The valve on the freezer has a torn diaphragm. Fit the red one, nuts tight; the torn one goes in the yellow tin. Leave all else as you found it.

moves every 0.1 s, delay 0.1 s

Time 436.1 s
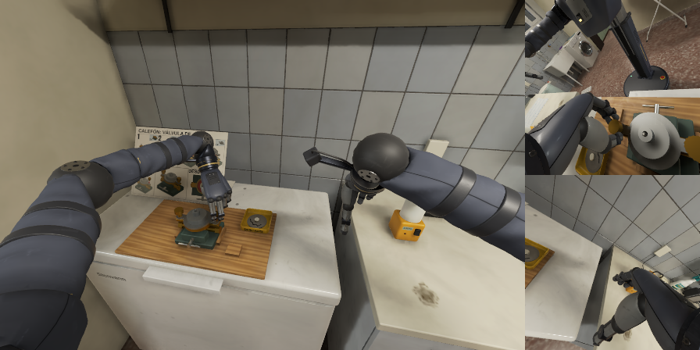C531 R551583344500600500541500591096t515488623i521606624m504606625r487607622l472604602e603556274 L463610373500600500450500586022t516472625i524435625m506435626r490457556l478458551e416555329

L499499499500455500500m500498500
L499500499500448500500
L499500499500445499500t500501500m500499500r500501502l500501501e457498467
L500500499501446499500m500499500r500502504l501502505
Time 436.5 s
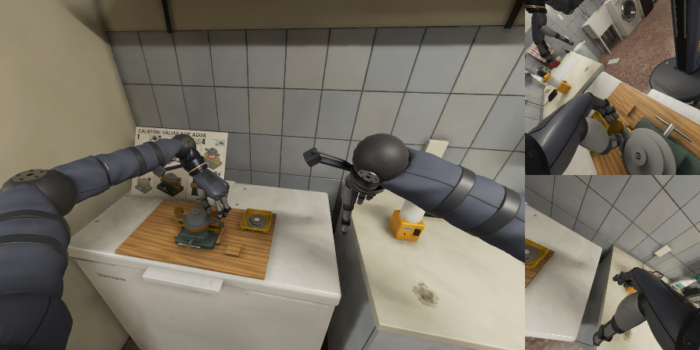C531 R551584344500600500541500591096t515488623i521606624m504606625r487607622l472604602e603556274 L463609373499600500409499542026t515474625i524432625m506432625r490457556l478458551e401555321

L500500499501449500500t500501500i500499500r500501503l500501503
L500499499500454500500r500501506l501502505
L500500500500458499500l501501504
L500501500500461499500r500501505
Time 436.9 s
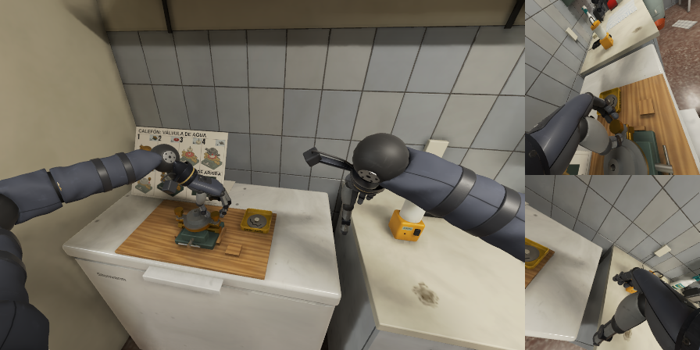C531 R551583344500600500541500591096t515488623i521606624m504606625r487607622l472604602e603556274 L463609373499600500405499469028t515474624i524432625m506432625r490459560l478460555e388555309

L501500499500461500500t500501500r500500502l500500502
L501500499500461500500r500500502l500500502
L501500500500461500500
L500500501500459500500
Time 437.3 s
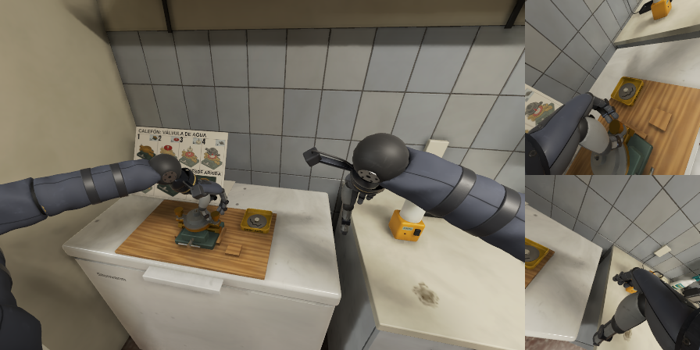C531 R551583344500600500541500591096t515488623i521606624m504606625r487607622l472604602e603556274 L463609372500600500438500422029t515475624i524431625m506431625r490459565l479461559e385555305

L500499501500456500500
L500500501500452500500
L500500501500448500500
L501500500500445501500e538488534
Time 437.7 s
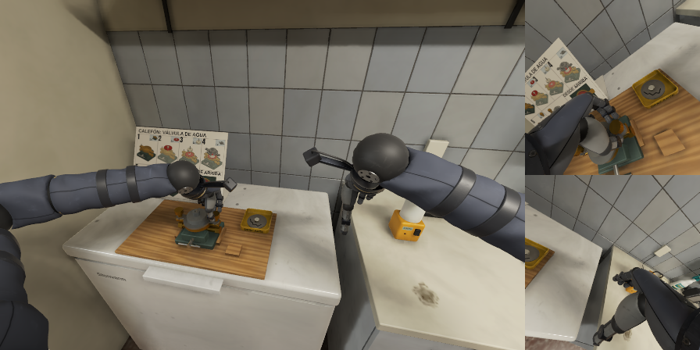C531 R551583344500600500541500591096t515488623i521606624m504606625r487607622l472604602e603556274 L463609373501600500498500400029t515475624i524431625m506431625r490459566l479461560e390554311

L501500500500443501500e546485535
L500499501500443501500
L500500500499443501500e546493527
L500501499498443500500e544484521
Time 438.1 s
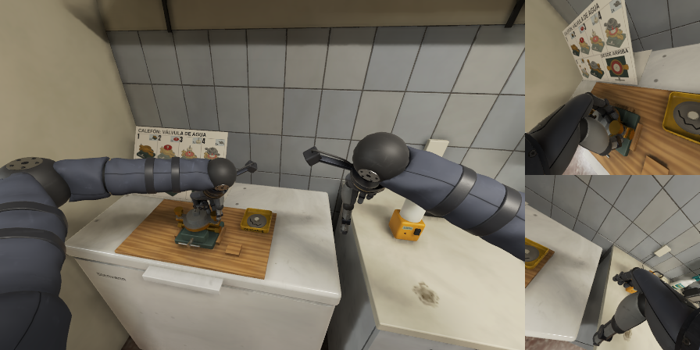C531 R551583344500600500541500591096t515488623i521606624m504606625r487607622l472604602e603556274 L463609373501600501572500430029t515475624i524431625m506431625r490459566l479461560e407549324

L500500499499443500500e545475516
L500498500499448501500e537482511
L500499500500458501500e528489507
L500501500500472500500
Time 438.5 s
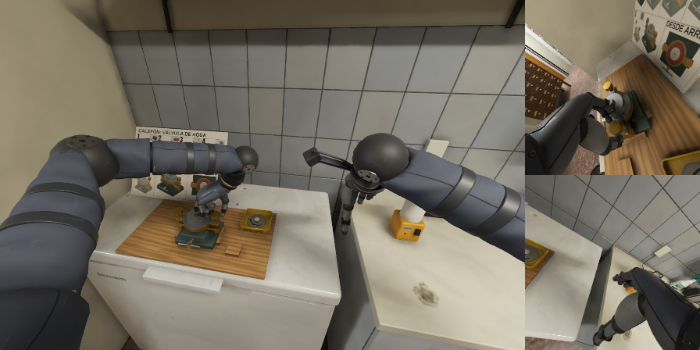C531 R551583344500600500541500591096t515488623i521606624m504606625r487607622l472604602e603556274 L463609373500600500600500505029t515475624i524431625m506431625r490459566l479461560e424542331

L500500500500487499500
hold
hold
hold
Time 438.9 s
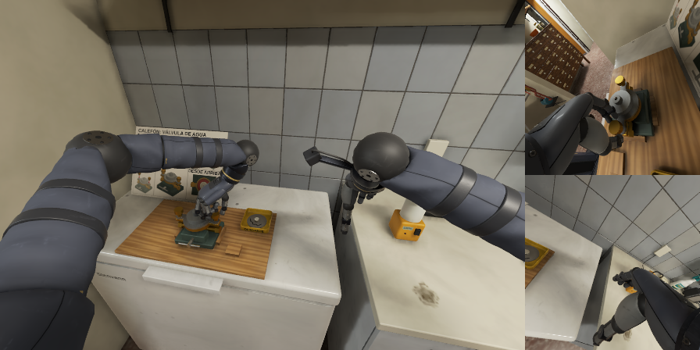C531 R551583344500600500541500591096t515488623i521606624m504606625r487607622l472604602e603556274 L463609373500600500595500531029t515475624i524431625m506431625r490459566l479461560e429541332

L500501500500500501500t500495500i500505500m500505500
L499502500
L499502500t500495500i500505500m500505500
Lt500500499i500505500m500501500
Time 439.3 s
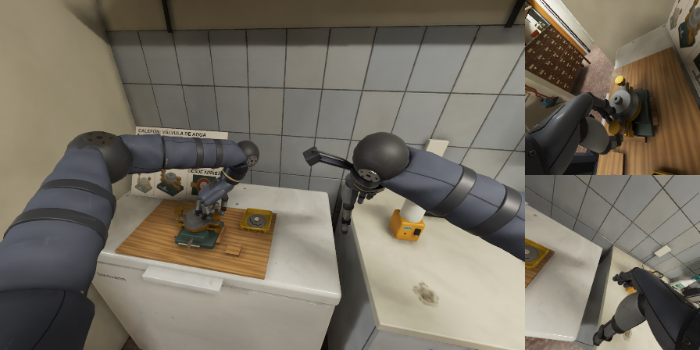C531 R551583344500600500541500591096t515488623i521606624m504606625r487607622l472604602e603556274 L463609373500600500595500530023t515473625i524435625m506435626r490459566l479461560e429542332

Li500505500
L500501500500502500500t500496499i499501500m500502499
L500500500500510500500t501488498i499502499m500505498r500500498l500500498e499495499
L500500500500520500500t501484497i499504498m500506498r500500497l501500497
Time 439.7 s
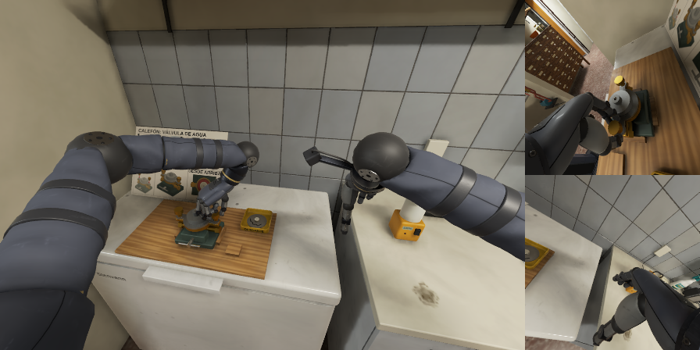C531 R551583344500600500541500591096t515488623i521606624m504606625r487607622l472604602e603556274 L463610373500600500596500528022t515474624i524437626m506436625r490459566l479461560e429542332

L500500499500533500500t501486497i499505498m500506498
L499500500500545500500i499506498r500500497l501499497e479492491
L499500500499552500500m500507498r500500497
L499500500499555500500t499485496i499507498m500507497l500500498
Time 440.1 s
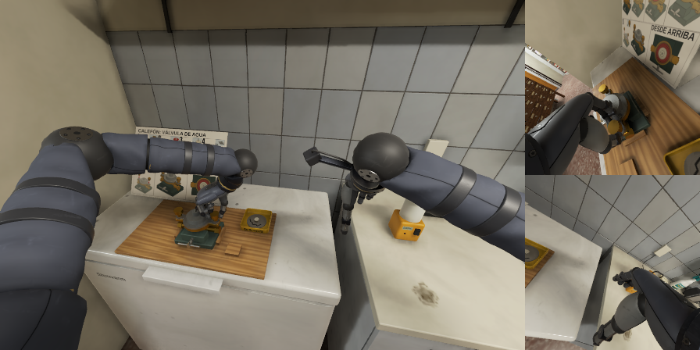C531 R551583344500600500541500591096t515488623i521606624m504606625r487607622l472604602e603556274 L463610373500600500596500473020t516472624i524437625m506436625r490459562l479460556e423539329

L499500500500556500500t499483495i499508498m500508497r500500497l500500498
L499500500500556499500t499482495l500500498
L499500500500556499500r500500497l500499498e449526470
L499500500500555499500l500499498
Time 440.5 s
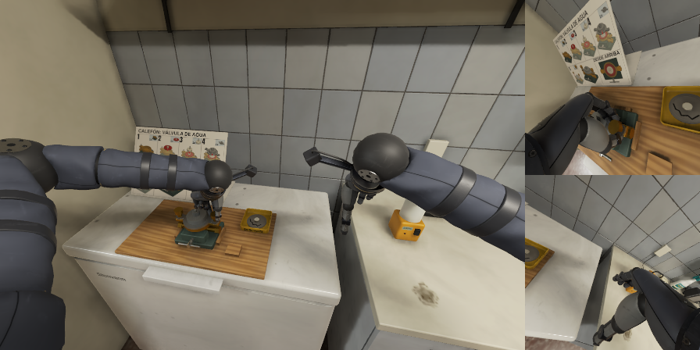C531 R551583344500600500541500591096t515488623i521606624m504606625r487607622l472604602e603556274 L463610373500600499545499411019t516472624i524437625m507437625r491460559l479460554e405540321

L499500500500552500500r499499498
L499500500500549500500
L499500500500545499500i498508497l500499499
L499500500500541498500r500499499
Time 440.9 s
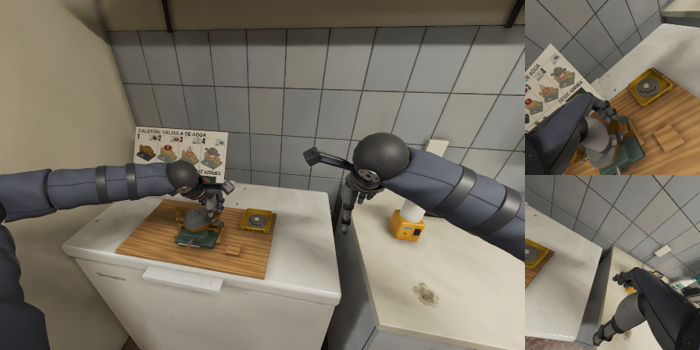C531 R551583344500600500541500591096t515488623i521606624m504606625r487607622l472604602e603556274 L463610372498600499471499404019t516471625i524437626m507436625r490459557l479459552e389550309

L499500500500538499500
L499500501500537499500
L499500501499537499500
L499500501499537499500t498484495r500499499
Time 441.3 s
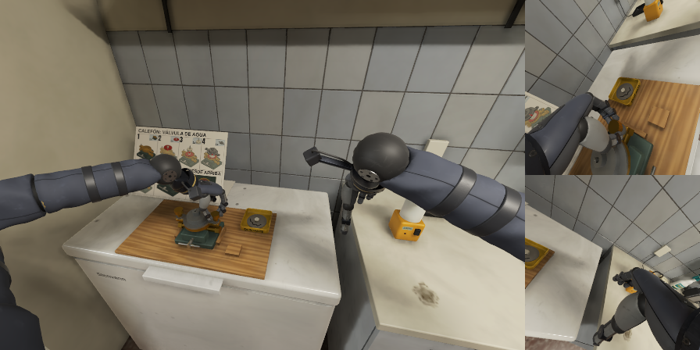C531 R551583344500600500541500591096t515488623i521606624m504606625r487607622l472604602e603556274 L463610372499600500423499436019t516471624i524437625m507436625r490458556l478458551e385553305

L499500501499540499500e511504514
L499500501499544499500
L499500501499547500500
L499500501499551500500
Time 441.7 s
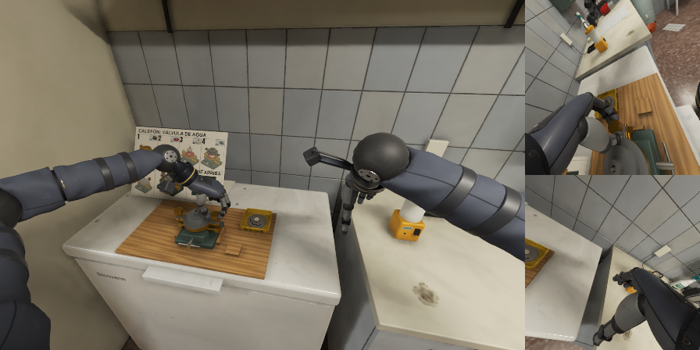C531 R551583344500600500541500591096t515488623i521606624m504606625r487607622l472604602e603556274 L463610373499600500400499492019t516471624i524436625m507436626r490457556l478458551e390554311

L500500501499555500500
L500500501499556499500
L500500501498553500500e547501530
L500500501498544500500
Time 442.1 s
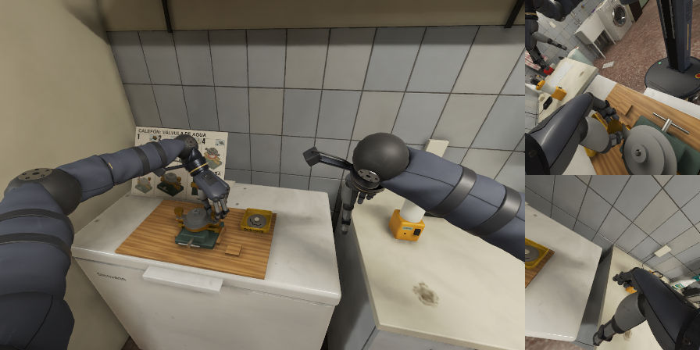C531 R551583344500600500541500591096t515488623i521606624m504606625r487607622l472604602e603556274 L463610373500600501425499566019t516470624i524436625m507436626r490457556l478458551e405555323

L500500500499532500500
L500500500499517500500
L500500500499505501500
hold
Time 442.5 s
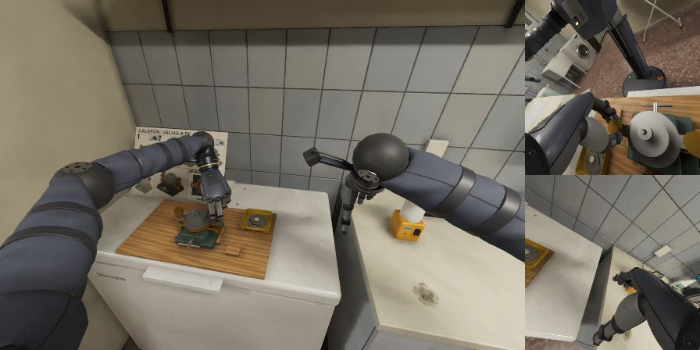C531 R551583344500600500541500591096t515488623i521606624m504606625r487607622l472604602e603556274 L463610373500600500456500590019t515471624i524437625m507436626r490457556l478458551e417555330

hold
L500499500t499490497i500506498m499506497
L500498500500499500500t500498500i500501500m500502500
L500497500500491500500t500501500i500499500m500499500e493495496
L500496500500480500500t500502500i499497500m501498500
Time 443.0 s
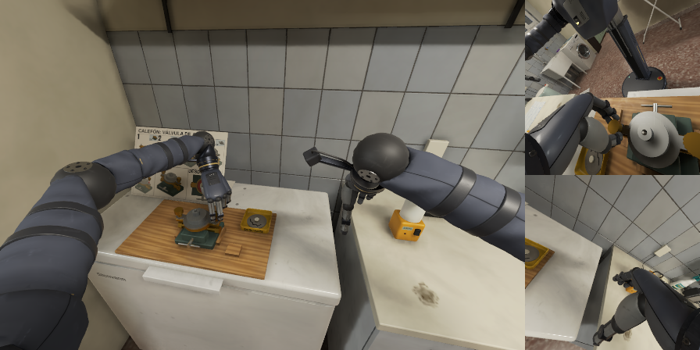C531 R551583344500600500541500591096t515488623i521606624m504606625r487607622l472604602e603556274 L463610372499600500454500589021t515472625i524436625m506435626r490457556l478458551e417555330

L500497500501466500500t500503500i499496500m500497500
L500499500501455500500t500503500m500497500
L499500500500448500500m500497500r500500501e457498471
L499499500500445499500r500501502l500500503
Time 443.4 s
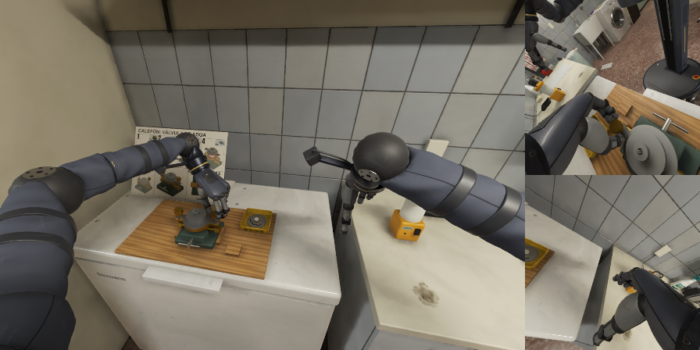C531 R551583344500600500541500591096t515488623i521606624m504606625r487607622l472604602e603556274 L463609373499600500415499552028t515475625i523432625m507431626r490457556l478458551e406555324

L500499499501446499500r500502506l500502505
L501500499501449500500
L501500499501454499500m500501500l501502503
L501499500500458499500r500500502l501500501
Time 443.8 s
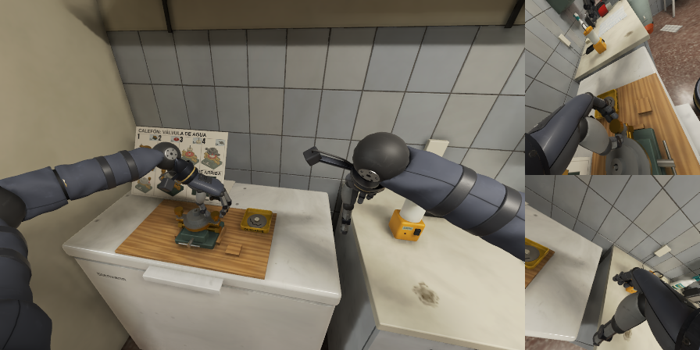C531 R551583344500600500541500591096t515488623i521606624m504606625r487607622l472604602e603556274 L463609373499600500403499477029t515475625i523432626m507430626r490459561l478460556e390555311

L500499500500460499500i501500500r500500502l500500502
L500500499500461500500r500500502l500500502
L500500499500461500500r500500502e499495497
L501500500500461500500r500500502
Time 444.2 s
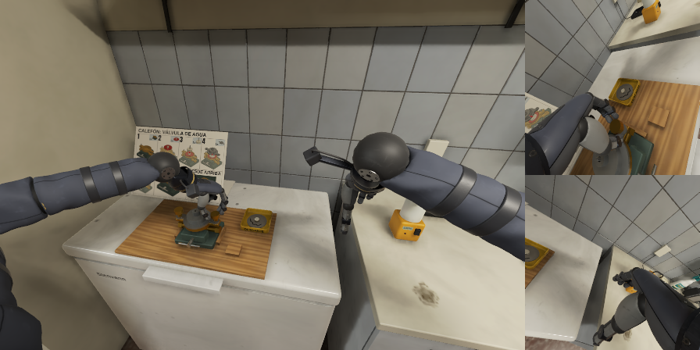C531 R551583344500600500541500591096t515488623i521606624m504606625r487607622l472604602e603556274 L463609372499600500432499427029t515475625i524432626m507431626r490459563l478460558e385555305

L501499501501459500500r500500502l501500501
L500500501500456500500e513500516
L500500501500452500500
L500501500500448501500
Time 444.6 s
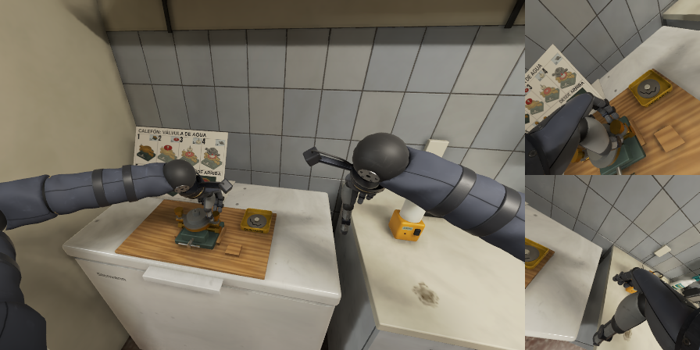C531 R551583344500600500541500591096t515488623i521606624m504606625r487607622l472604602e603556274 L463609373500600499488499401029t515475625i524432626m507431626r490459566l479460559e388554308

L501500501500444501500
L501500501500443501500e543488534
L500500500500443501500
L500499500500443501500e544492526
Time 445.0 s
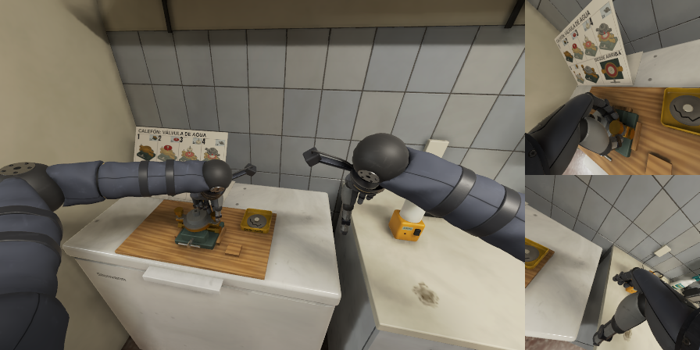C531 R551583344500600500541500591096t515488623i521606624m504606625r487607622l472604602e603556274 L463609373500600500564500423029t515475625i524432626m507431626r490459566l479460559e402551321

L500501499499443500500e545483521
L500500499499443500500e545474516
L500499500499448501500e538480511
L501499500500458501500e528489507
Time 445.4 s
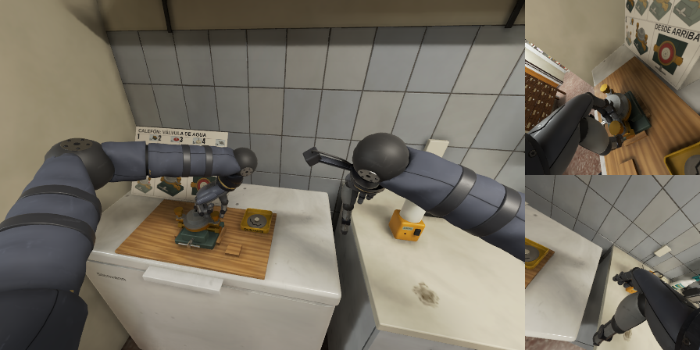C531 R551583344500600500541500591096t515488623i521606624m504606625r487607622l472604602e603556274 L463609373500600500600500496029t515476625i524432626m507431626r490459566l479460559e421544330

L500500500500472500500
L500500500500487500500
hold
L500500499500500500500
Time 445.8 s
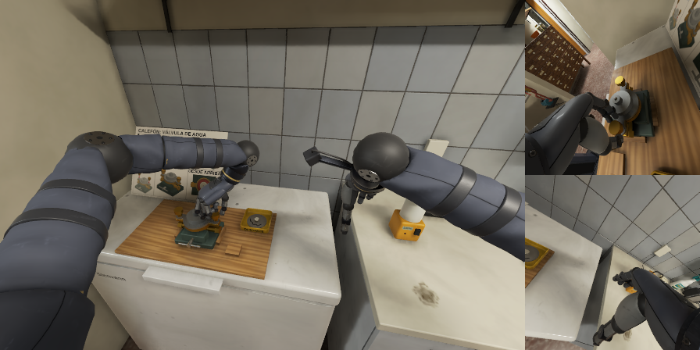C531 R551583344500600500541500591096t515488623i521606624m504606625r487607622l472604602e603556274 L463609373499600500595501530029t515476625i524432626m507431626r490459566l479460559e429542332

hold
L500501500t500494500i500506500m500506500
L500502500500500499500
L500502500t500494500i500506500m499506500
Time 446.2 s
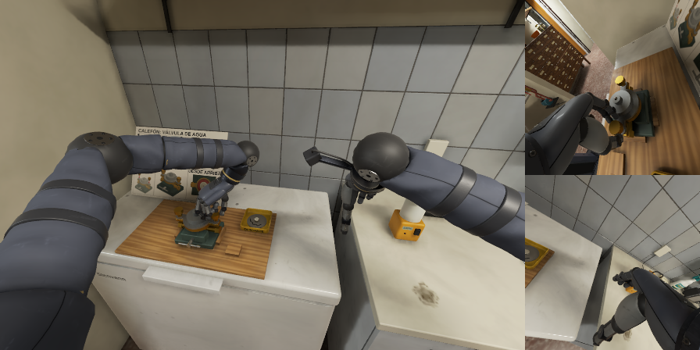C531 R551583344500600500541500591096t515488623i521606624m504606625r487607622l472604602e603556274 L463610373500600500595500530024t515473625i524434626m507434626r490459566l479460559e429542332

Lt500499499i499502499m499502499
Lt501492498i499504499m500504498
Lt501486496i499506498m500507497r500500497l500500498
L500501500500505500500t502481494i499509497m500509496e499496499
L500500500500513500500l500500497e497494498
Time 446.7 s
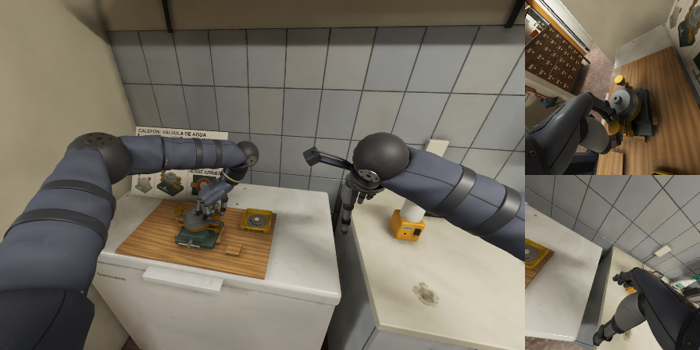C531 R551583344500600500541500591096t515488623i521606624m504606625r487607622l472604602e603556274 L463610373500600500595500530020t515472624i524437625m506436625r490459565l479460559e428542332

L499500500500525500500t501482495r500500497
L499500500500538500500l501499498
L499500500500548500500r500500497l501499498e473492488
L499500500500554500500
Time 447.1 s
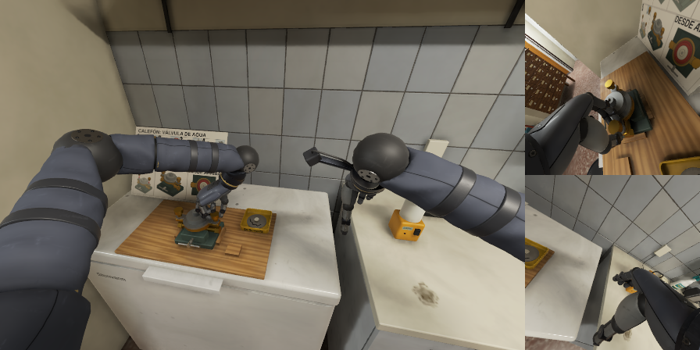C531 R551583344500600500541500591096t515488623i521606624m504606625r487607622l472604602e603556274 L463610373500600500600500494019t515471624i524438625m506437625r490459561l479460556e424540330

L499501499500556500500r500500497l500500498
L499501500500556499500
L499500500500556499500t500482495i498508498r499499497l500500498
L500501499500556499500e451526469
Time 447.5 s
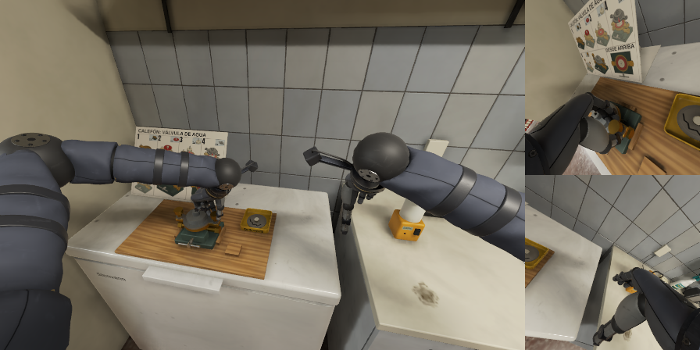C531 R551583344500600500541500591096t515488623i521606624m504606625r487607622l472604602e603556274 L463610373500600499564499423019t516471624i524438625m506437625r491460558l479460553e407540322

L499501500501555500500
L499500500501551500500t500483495r500499499l500499499
L499500500500547499500
L499501500500543499500
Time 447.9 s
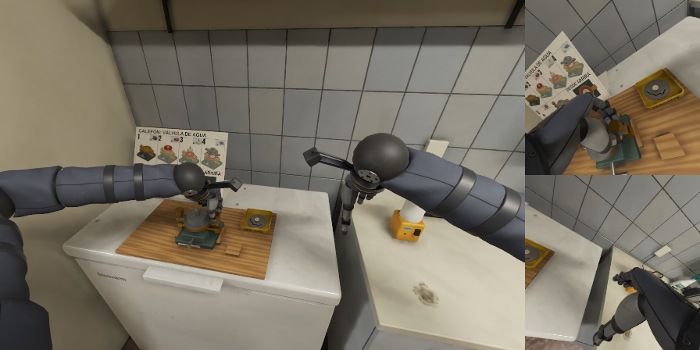C531 R551583344500600500541500591096t515488623i521606624m504606625r487607622l472604602e603556274 L463610372499600500489500401019t516471624i524437626m506436625r490459557l479459552e390550310

L499500500500540499500
L499500501500538499500
L499501501500537499500
L499500501500537499500
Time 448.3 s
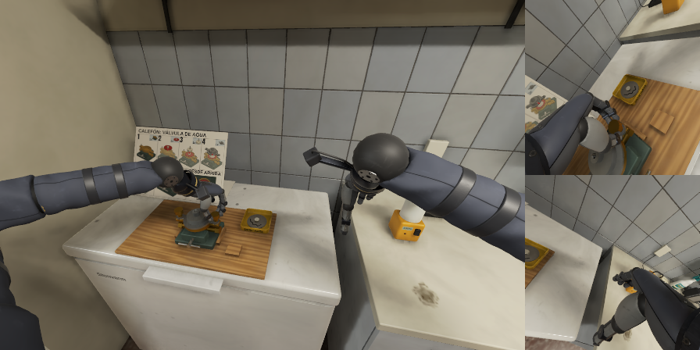C531 R551583344500600500541500591096t515488623i521606624m504606625r487607622l472604602e603556274 L463610372500600500428500430019t515471624i524437626m506436625r490458556l478458551e385553305

L499500501499538500500
L499500501499541500500e514507518
L499501501499545499500
L499501501499549499500
